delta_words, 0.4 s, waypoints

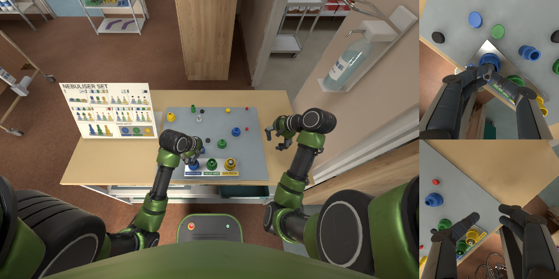R 287 644 356, 0 100 0, 70 0 -71, 34, tips 0 -26 145, 12 25 147, -12 25 146. L -77 717 304, -6 100 -4, 81 7 59, 4, tips 0 11 145, 12 -10 146, -12 -10 146. Base. Head 0 60. Camera 1632, 0 87 50, 100 0 0

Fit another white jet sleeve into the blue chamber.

R right 1 up 1 tipaway 0 open 1t500499501i500500500m500500501 L down 10 tipaway 0 close 4t500492496i500506498m500505498 B500500500 E496500
